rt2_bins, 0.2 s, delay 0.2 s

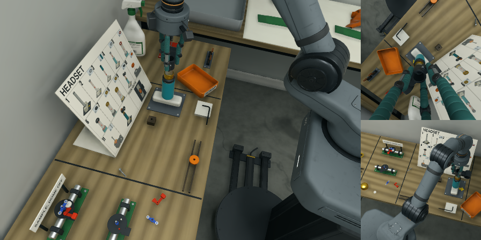R 612 -127 227, 0 -1 -100, -20 98 -1, 42. Base. Camera 341 475 792, 19 -56 -81, -90 -42 8

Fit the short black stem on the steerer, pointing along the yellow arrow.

0 128 128 118 128 128 128 180 128 128 128
